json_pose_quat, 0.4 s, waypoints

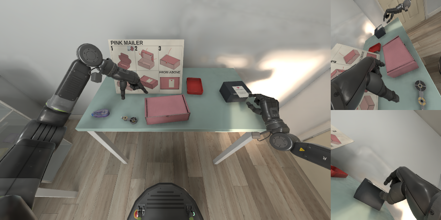R 546 -431 866, 90 7 -44, 44 4 90, 12, tips 15 28 125, 15 65 125, 6 43 75, -10 40 66, -21 39 60. L 549 146 905, 1 -3 -100, -28 96 -3, 68, tips 20 10 124, 16 -104 124, 6 -43 76, -10 -41 66, -21 -39 60. Base. Head 0 42. Camera 151 -1 1268, 63 0 -77, 0 -100 0
{"right": {"position": [0.546, -0.431, 0.866], "rotation": [0.360, 0.575, 0.624, 0.388], "gripper": 0.012, "thumb": [0.015, 0.028, 0.125], "index": [0.015, 0.065, 0.125], "middle": [0.006, 0.043, 0.075], "ring": [-0.010, 0.040, 0.066], "little": [-0.021, 0.039, 0.060]}, "left": {"position": [0.549, 0.146, 0.905], "rotation": [0.002, -0.143, 0.990, -0.016], "gripper": 0.068, "thumb": [0.020, 0.010, 0.124], "index": [0.016, -0.104, 0.124], "middle": [0.006, -0.043, 0.076], "ring": [-0.010, -0.041, 0.066], "little": [-0.021, -0.039, 0.060]}, "base": [0.000, 0.000, 0.000], "head": [0.000, 0.732]}

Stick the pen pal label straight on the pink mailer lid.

{"right": {"thumb": [0.015, 0.028, 0.124], "index": [0.015, 0.066, 0.126], "little": [-0.021, 0.039, 0.059]}, "left": {"gripper": 0.030, "thumb": [0.060, -0.102, 0.075], "index": [0.026, -0.141, 0.100], "middle": [0.004, -0.148, 0.107], "ring": [-0.019, -0.143, 0.100], "little": [-0.040, -0.116, 0.092]}}
